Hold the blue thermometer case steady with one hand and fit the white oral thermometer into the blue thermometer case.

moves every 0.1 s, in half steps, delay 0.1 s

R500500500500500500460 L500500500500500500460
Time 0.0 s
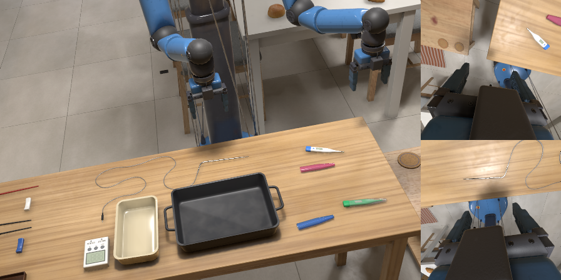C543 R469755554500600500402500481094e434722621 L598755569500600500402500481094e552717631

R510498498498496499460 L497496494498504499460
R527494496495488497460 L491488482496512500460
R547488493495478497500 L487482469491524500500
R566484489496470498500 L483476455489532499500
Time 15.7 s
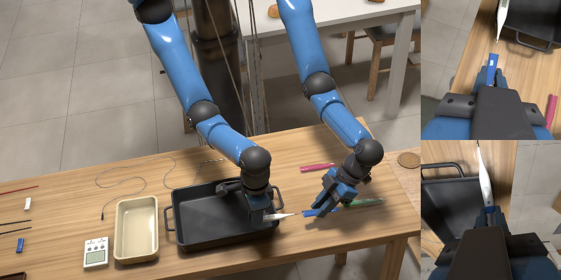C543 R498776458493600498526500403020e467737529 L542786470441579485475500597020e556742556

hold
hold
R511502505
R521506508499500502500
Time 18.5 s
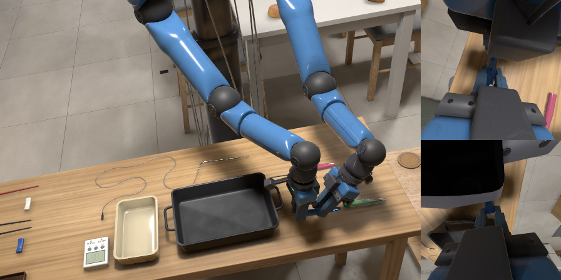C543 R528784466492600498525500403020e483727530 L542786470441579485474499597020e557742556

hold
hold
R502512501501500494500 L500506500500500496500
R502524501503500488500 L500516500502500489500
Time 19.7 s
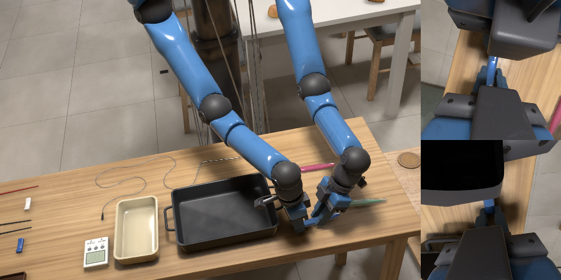C543 R528797466512599503525500403020e476733531 L542796470457590489475500597020e552741555

L498500499
hold
hold
R502502501500500500522 L498500499500500500522
hold
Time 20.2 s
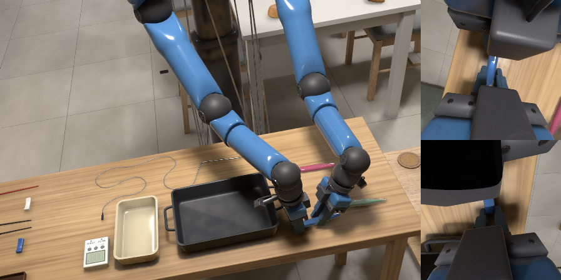C543 R528797466512599503525500403020e476733530 L542796470458590489475500597020e552741555

hold
hold
hold
hold
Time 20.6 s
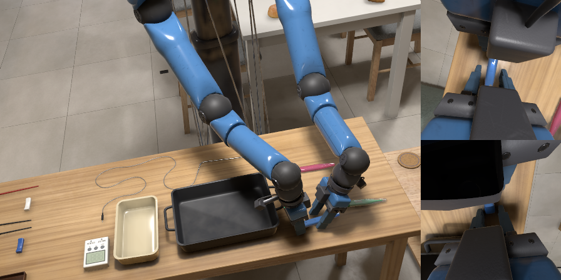C543 R528797466512599503525499403041e476733530 L542796469457590489475500597042e552741555

hold
R499502502
R499492502 L502490501
R497476501 L502474501
R497452498500500500500 L504452500
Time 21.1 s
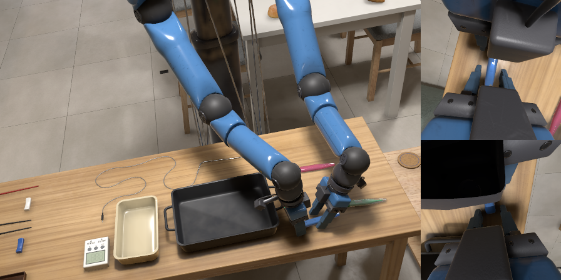C543 R528796466512599503525500403042e476734531 L542795470457590489475500597042e552742555

R489432498 L510434503
R483424497 L514426504
R482428496 L516428505
R484440495 L516438505
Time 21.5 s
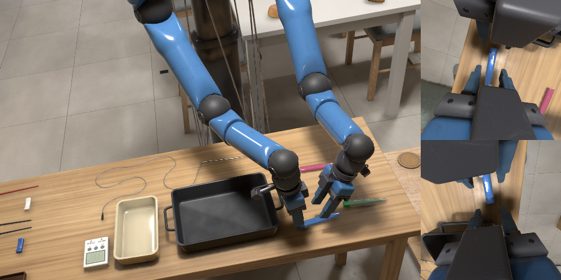C543 R525782466512599503525500403042e475734530 L545780470458590488474500597042e554740554

R486452496 L514452504
R489468498 L510470503
L505486503
hold
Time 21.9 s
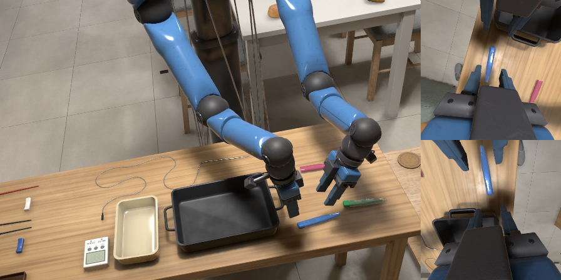C543 R523773465512599503525500403042e474733529 L547771471457590489475500597042e555739553

R500500500
hold
hold
hold
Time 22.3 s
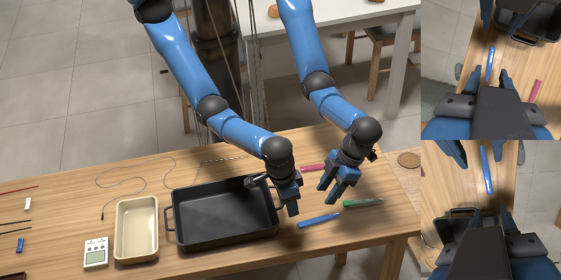C543 R523773465512599503525500403042e474733529 L547771471457590489475500597042e555739553

hold
hold
hold
hold
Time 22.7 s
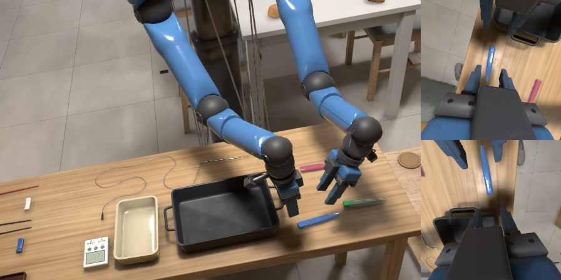C543 R523773465512599503525500403042e474733529 L547771471457590489475500597042e555739553

done
